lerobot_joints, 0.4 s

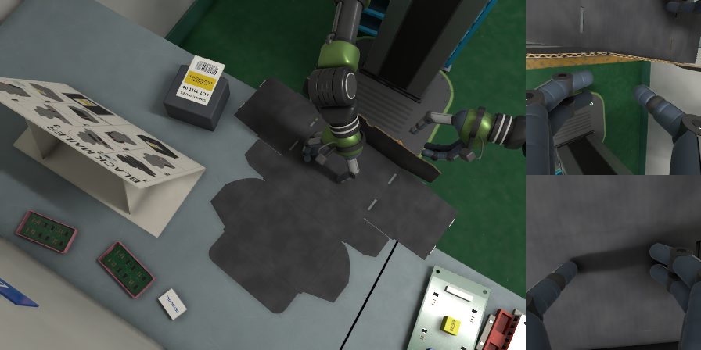R joints -19 13 73 32 -61 102, 577 -17 821, 23 -7 -97, -15 -99 4, 73, tips 0 -46 145, 12 44 147, -12 45 147. L joints 19 -7 93 76 -101 67, 433 139 883, 24 -59 -78, -12 -81 58, 40, tips 0 29 145, 12 -28 147, -12 -28 147. Torso joints 715. Base. Camera 964 36 1812, -28 -16 -95, -53 85 1
{"right_j1.pos": -18.8, "right_j2.pos": 13.4, "right_j3.pos": 72.7, "right_j4.pos": 32.3, "right_j5.pos": -60.6, "right_j6.pos": 102.4, "right_grip.pos": 58, "right_thumb_x.pos": 0.0, "right_thumb_y.pos": -45.8, "right_thumb_z.pos": 145.3, "right_index_x.pos": 11.5, "right_index_y.pos": 43.8, "right_index_z.pos": 146.6, "right_middle_x.pos": -11.5, "right_middle_y.pos": 45.2, "right_middle_z.pos": 146.8, "left_j1.pos": 18.9, "left_j2.pos": -7.3, "left_j3.pos": 92.6, "left_j4.pos": 75.8, "left_j5.pos": -101.2, "left_j6.pos": 67.1, "left_grip.pos": 32, "left_thumb_x.pos": 0.0, "left_thumb_y.pos": 28.9, "left_thumb_z.pos": 145.4, "left_index_x.pos": 11.5, "left_index_y.pos": -28.3, "left_index_z.pos": 146.7, "left_middle_x.pos": -11.5, "left_middle_y.pos": -28.1, "left_middle_z.pos": 146.7, "t1.pos": 714.9, "forward.pos": 0.0, "left.pos": 0.0, "turn_left.pos": 0.0}

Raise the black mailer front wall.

{"right_j1.pos": -19.2, "right_j2.pos": 14.0, "right_j3.pos": 70.0, "right_j4.pos": 31.2, "right_j5.pos": -59.3, "right_j6.pos": 102.3, "right_grip.pos": 63, "right_thumb_x.pos": 0.0, "right_thumb_y.pos": -52.8, "right_thumb_z.pos": 146.2, "right_index_x.pos": 11.5, "right_index_y.pos": 44.2, "right_index_z.pos": 146.7, "right_middle_x.pos": -11.5, "right_middle_y.pos": 44.4, "right_middle_z.pos": 147.5, "left_j1.pos": 23.7, "left_j2.pos": -3.9, "left_j3.pos": 88.8, "left_j4.pos": 72.3, "left_j5.pos": -112.6, "left_j6.pos": 57.8, "left_grip.pos": 32, "left_thumb_x.pos": 0.0, "left_thumb_y.pos": 29.2, "left_thumb_z.pos": 145.9, "left_index_x.pos": 11.5, "left_index_y.pos": -28.1, "left_index_z.pos": 147.0, "left_middle_x.pos": -11.5, "left_middle_y.pos": -28.3, "left_middle_z.pos": 146.7, "t1.pos": 714.0, "forward.pos": 0.0, "left.pos": 0.0, "turn_left.pos": 0.0}
